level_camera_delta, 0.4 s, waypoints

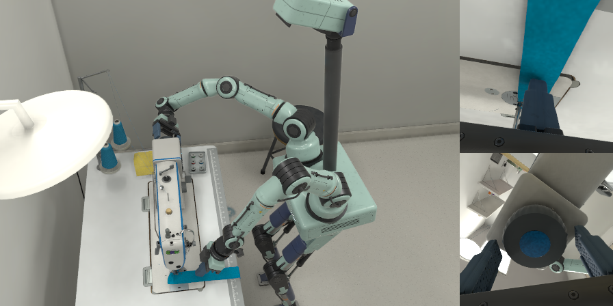R -224 1338 1415, 14 0 -99, 70 71 10, 94. L -77 1493 921, -50 87 -6, 13 0 -99, 0. Camera 1520, 1 70 71, 100 -2 0

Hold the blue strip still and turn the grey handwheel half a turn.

R541453547500500500500 L537437505500500500500
